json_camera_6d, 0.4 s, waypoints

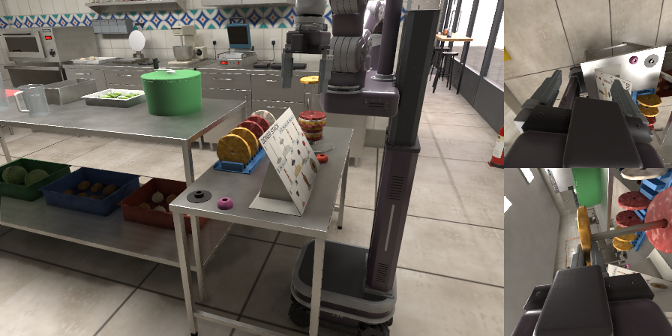R 354 -430 1619, -100 8 3, 8 91 41, 14. L 127 -203 822, -3 94 34, -75 -25 62, 94. Base. Camera 1328, -3 -91 -41
{"right": {"position": [0.354, -0.430, 1.619], "rotation": [-0.006, -0.406, 0.914, 0.084, 0.910, 0.405], "gripper": 0.014}, "left": {"position": [0.127, -0.203, 0.822], "rotation": [-0.666, 0.230, -0.710, -0.746, -0.246, 0.619], "gripper": 0.094}, "base": [0.000, 0.000, 0.000]}

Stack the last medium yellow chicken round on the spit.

{"right": {"position": [0.356, -0.344, 1.657], "rotation": [-0.007, -0.406, 0.914, 0.082, 0.911, 0.405], "gripper": 0.000}, "left": {"position": [0.127, -0.203, 0.822], "rotation": [-0.666, 0.229, -0.710, -0.746, -0.246, 0.619], "gripper": 0.094}, "base": [0.000, 0.000, 0.000]}
